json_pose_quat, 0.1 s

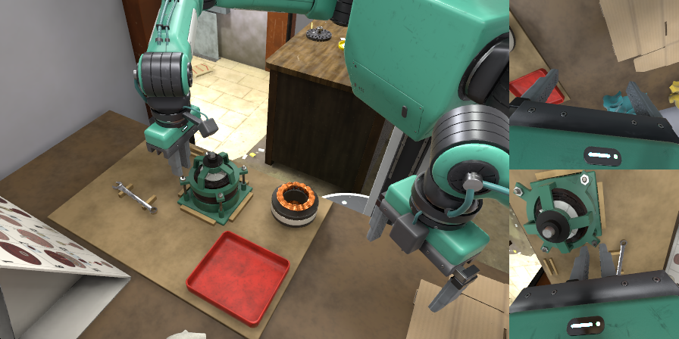R 633 -34 941, 0 -1 -100, 82 57 -1, 17. L 441 369 1014, 0 0 -100, 0 100 0, 110. Base. Camera 754 502 1446, -35 -63 -69, -89 46 2
{"right": {"position": [0.633, -0.034, 0.941], "rotation": [0.000, -0.462, -0.887, 0.004], "gripper": 0.017}, "left": {"position": [0.441, 0.369, 1.014], "rotation": [0.002, 0.000, -1.000, 0.000], "gripper": 0.110}, "base": [0.000, 0.000, 0.000]}

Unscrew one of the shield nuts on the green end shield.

{"right": {"position": [0.633, -0.033, 0.934], "rotation": [0.001, -0.461, -0.888, 0.004]}, "left": {"rotation": [0.001, 0.000, -1.000, 0.000]}}
